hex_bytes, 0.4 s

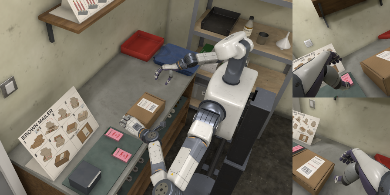R 156 1163 1367, -36 88 -31, -90 -24 38, 55, tips 15 12 125, 21 81 126, 4 82 125, -12 82 122, -27 84 109. L -20 1183 1008, -26 79 56, 68 56 -48, 80, tips 15 0 124, 21 -94 125, 4 -94 125, -12 -95 122, -28 -95 107. Base. Camera 1346, 4 69 72, 100 -5 0

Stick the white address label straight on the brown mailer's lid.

done
